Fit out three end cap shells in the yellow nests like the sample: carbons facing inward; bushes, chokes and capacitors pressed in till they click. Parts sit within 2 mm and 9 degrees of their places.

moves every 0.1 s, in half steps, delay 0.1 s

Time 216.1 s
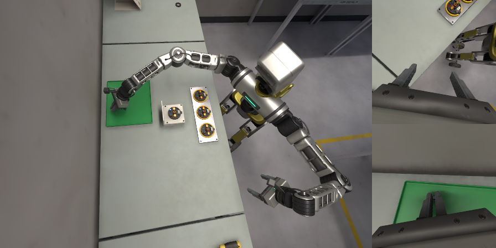C569 R419731352443578473457500590008e509680410 L602697253473591532577500564084e681676252

R531420510500480500500
R563428520500460500500
R594450527501438498500
R611476534501426498500
R617494534498422499500
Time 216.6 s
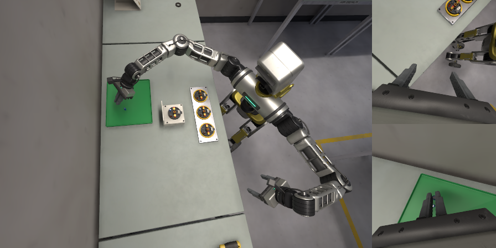C569 R436715357457578454427500568008e514677433 L602697253473591532577500564084e681676252

R618500532498422499500
R618502532501420498500
R620502533501420498500e528510546
R620502533501420498500
R620500533501420498500
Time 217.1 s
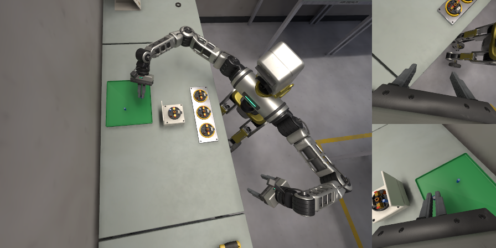C569 R468714366499578437400499501008e523682450 L602697253473591532577500564084e681676252

R620502533501420498500
R619502535501420498500
R619502535501422498500
R619502535501422498500
R619502535501420498500
